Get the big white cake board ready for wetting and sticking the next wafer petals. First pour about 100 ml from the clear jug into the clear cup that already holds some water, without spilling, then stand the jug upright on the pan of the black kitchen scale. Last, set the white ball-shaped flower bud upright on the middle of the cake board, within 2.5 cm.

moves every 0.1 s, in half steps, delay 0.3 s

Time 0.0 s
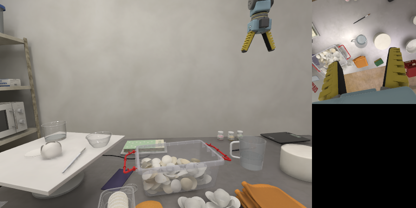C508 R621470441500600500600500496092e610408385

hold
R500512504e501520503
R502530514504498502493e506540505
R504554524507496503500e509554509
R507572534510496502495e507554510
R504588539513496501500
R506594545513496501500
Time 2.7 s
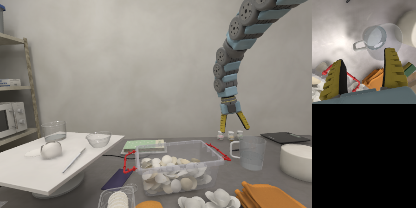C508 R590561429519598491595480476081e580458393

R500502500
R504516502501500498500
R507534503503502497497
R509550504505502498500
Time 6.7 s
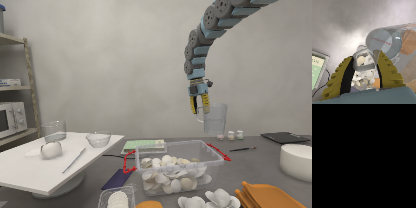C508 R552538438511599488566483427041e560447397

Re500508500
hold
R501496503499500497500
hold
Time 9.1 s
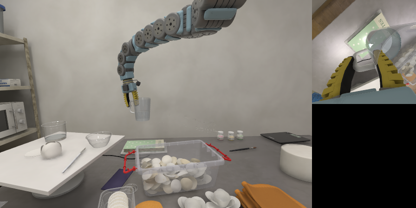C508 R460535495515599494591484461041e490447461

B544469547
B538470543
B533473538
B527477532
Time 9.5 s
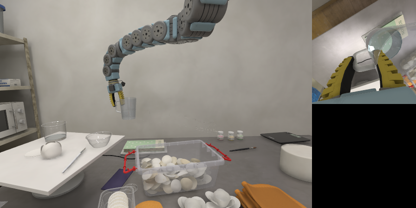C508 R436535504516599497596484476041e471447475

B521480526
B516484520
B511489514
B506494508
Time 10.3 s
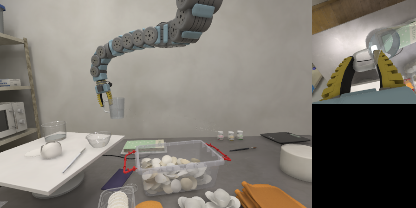C508 R418535507516599499598484491041e454447485

hold
R487494494500506500500
R475488488501514503500
R458484481503522503500
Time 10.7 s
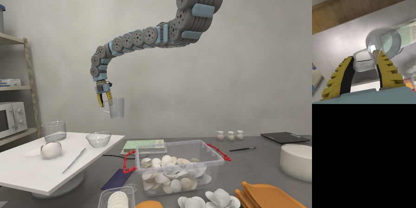C508 R418535507516599499598484490041e454447485

R449480477503528503500
R442478469502530505500
R442480467502532505500
R438480467503534508500
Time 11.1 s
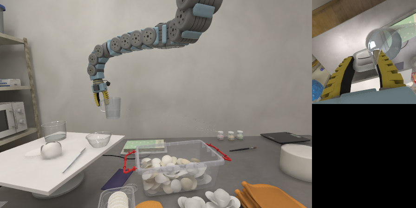C508 R412533504513599498597487478041e452447484

R436480467505534509500
R439478466507532508500
R438476467507532508500
R441478466507532508500
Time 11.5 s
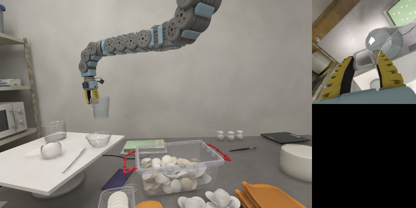C508 R398529497507600497588493453041e446449478

R443480465509532509500
R448480465509532509500e477492459
R450482466511532509500e475492458
R455482469514530508500e480496453
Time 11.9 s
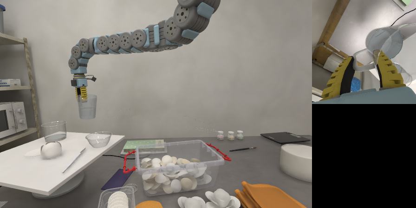C508 R385525489500600502574502433041e439450470

R457482469514530508500e480500451
R465488471514530508500e482506448
R466488473516528507500
R470488475516526507500
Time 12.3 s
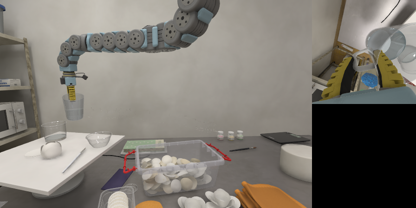C508 R374521482493599513555515418041e434449460

R471486478514524508500
R478492481510518507500
R484492486509512504500e488500464
R494494495
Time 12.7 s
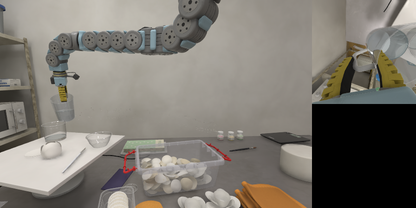C508 R366519476491596528533530410041e428450447

hold
R499496502497500501500
hold
hold
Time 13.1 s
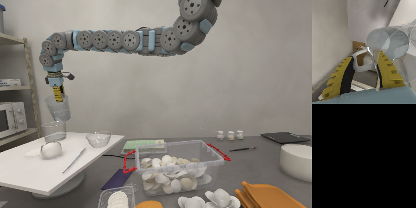C508 R364518474491594533528534410041e426450443

R500496500508500501500
R502496495515502505500
R506496483521500507500
R505494478524500509500
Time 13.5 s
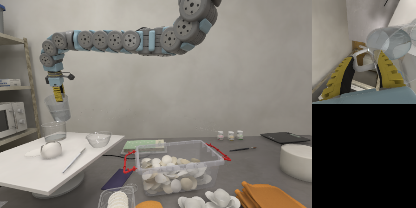C508 R364519474490594533527535410041e426451443

R507496475529500509500
R510498474532500508500
R508494473533500509500
R509492471533502510500e532656396
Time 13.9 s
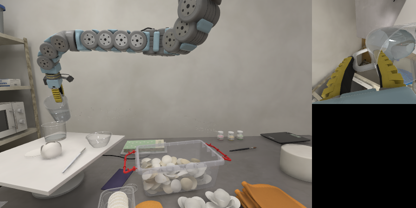C508 R365518470484585550524552418041e431452438

R506488472531502510500e524640385
R515488481531504510500e524622390
R525494485528506506500e523594407
R521496492521504503500e518562436
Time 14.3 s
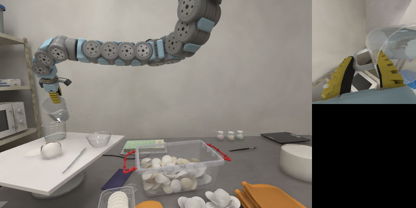C508 R365516464478571567521570432041e436471422

R506496496510502502500
R496492500506500501500
R498496495e502514481
R500496496504500502500
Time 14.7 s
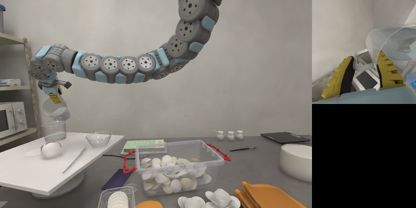C508 R368516462477560576517580442041e439485409

hold
R500498500504500502500e500516485
R500498496504500502500e500518480
R501500494504500500500e499516482
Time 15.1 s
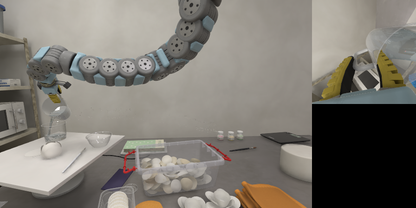C508 R368515461477558578516581444041e439487406

R499496497e499514484
R500496496504500502500
R499496497
R500498496504500502500
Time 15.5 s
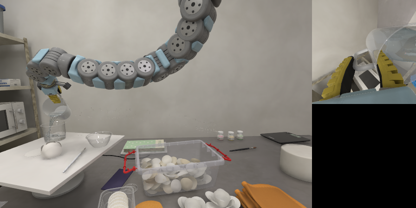C508 R368515461477557579516582446041e439491402

R500494496504500502500
hold
R498496499502500501500
R499498502
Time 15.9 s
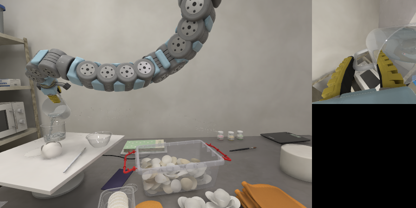C508 R368515460476554581515584448041e439492401

R498502505495500498500
R497504512486500496500
R493506521478500495500
R492512523473498492500
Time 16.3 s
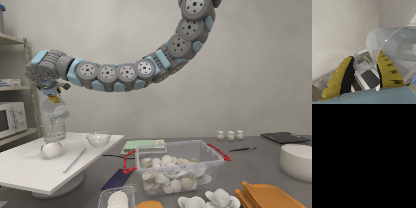C508 R369515460476554581515584448041e439493400

R491510529469498490500
R493506530465500491500
R491502529465500491500
R492502527465500491500
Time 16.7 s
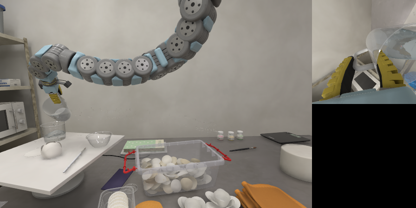C508 R367517464479568570519573435041e436486409

R490500526465500491500
R494498528465498491500
R505504527466496489500
R519504526467492490500
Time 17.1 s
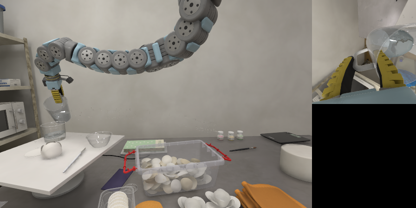C508 R365518471485586550524552418041e431473427

R530506525467486490500e515454579
R540510527470482489500e523462581
R548510529473478488500e525460575
R554510531473478488500
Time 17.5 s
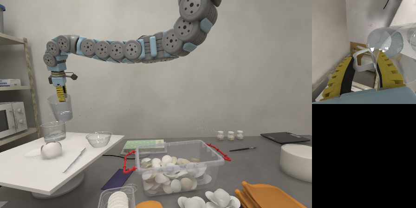C508 R368520477492597523533524409041e429457449

R559508535476476489500e529498566
R562518537479472488500e528496559
R569526538483470488500e532516556
R576524541483470488500e536514551
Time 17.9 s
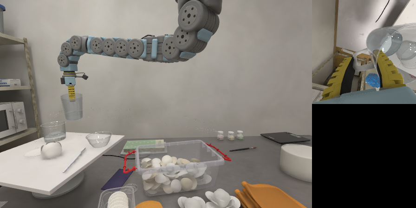C508 R380522484498600503550504413041e435453465

R578528542485468489500
R579528543489470491500
R568526535491474491500
R552520526493480492500
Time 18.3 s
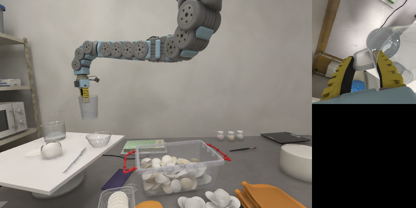C508 R396529493508599492569489428041e443455477

R526508514
hold
hold
hold
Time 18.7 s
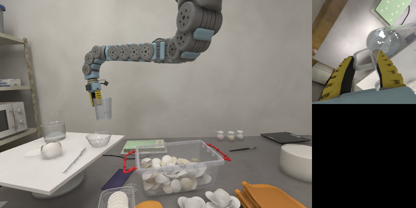C508 R407533498513599489578483440041e450458483

R500498500
R498496499
R484488497502506501500e485478493
R468478492504514502500e478470486
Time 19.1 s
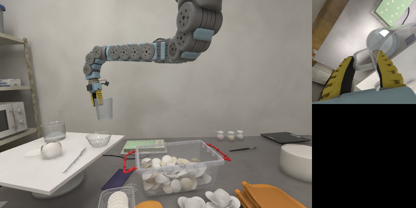C508 R407533498513599489578483439041e450458483

R446468489508520506500
R438464481510526507500
R428454476515530511500
R429460472517530512500
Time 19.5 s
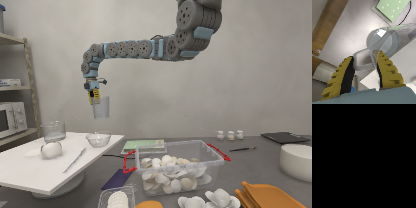C508 R401530497510599491572487432041e446454480

R433466468518528513500e474492451
R434470461520528514500e478502446
R440480457521526512500
R440478457522524510500
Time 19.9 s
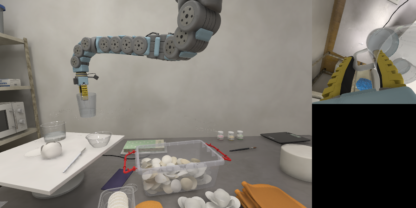C508 R387522492501600501557501418041e440449473

R446482454523522508500
R451488453524520509500
R458490457524518509500
R466488463524514509500
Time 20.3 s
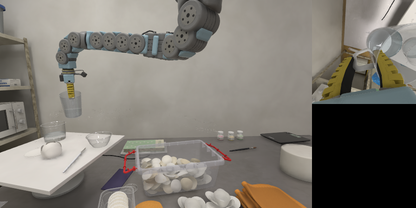C508 R373517483494598519539520410041e434447459

R482490472523508508500
R498494481521502507500
R506496487520500505500
R505496485520500505500
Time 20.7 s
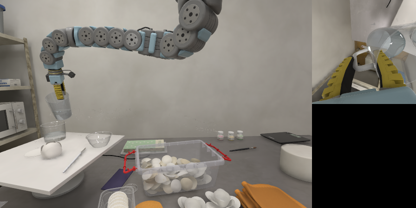C508 R365515473489591540525541413040e427445440

R504496482520500505500
R503496484520500505500
R506500483520500505500
R507498484520502509500
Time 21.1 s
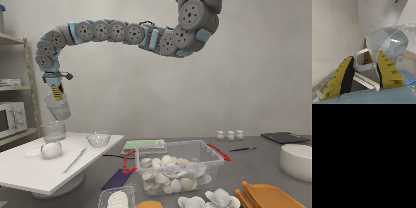C508 R366514470486584553523555420040e429443433

R505496485521504512500
R503498488518506513500
R503502493512510512500
hold
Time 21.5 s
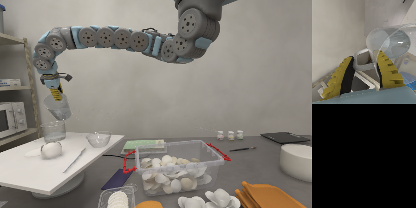C508 R367514467483577562526564428040e433450428

R499500497507508510500
Re508618468
Re504576467
Re502556468
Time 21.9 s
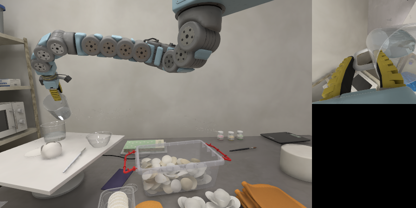C508 R367514465482572567522569431040e436464426

Re502560468
Re502560468
Re502560468
Re504516502
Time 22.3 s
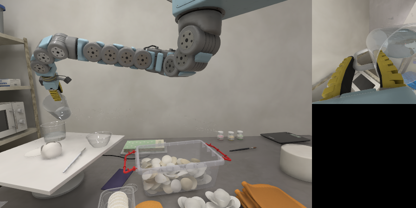C508 R367514465481571568520570432040e436466426

Re504516502
hold
hold
hold
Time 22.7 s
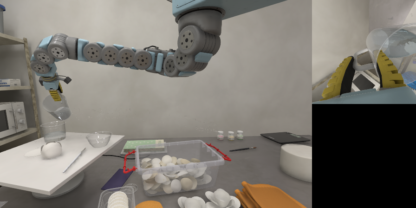C508 R367514465481571568520570432040e436466426

hold
hold
hold
hold
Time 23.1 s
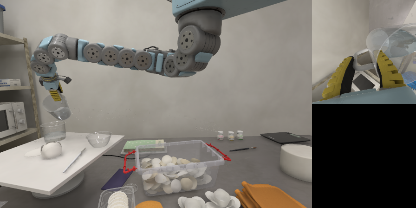C508 R367514465481571568520570432040e436467426

hold
hold
hold
hold
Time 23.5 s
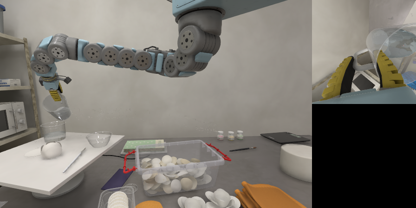C508 R367514465481571568520570432040e436467426

hold
hold
hold
hold
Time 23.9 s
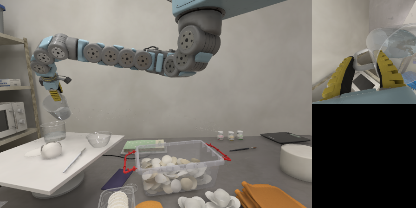C508 R367514465481571568520570432040e436467426

hold
hold
hold
hold
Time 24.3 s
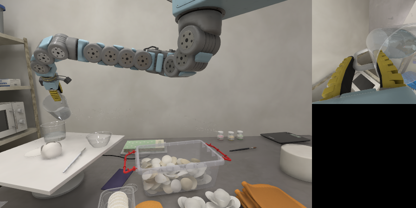C508 R367514465481571568520570432040e436467426

hold
hold
hold
hold
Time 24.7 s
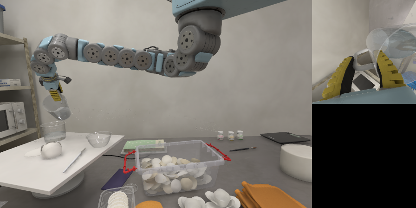C508 R367514465481571568520570432040e436467426

hold
hold
hold
hold
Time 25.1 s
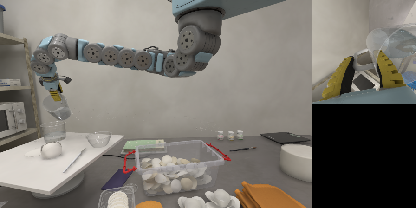C508 R367514465481571568520570432040e436467426

hold
hold
hold
hold
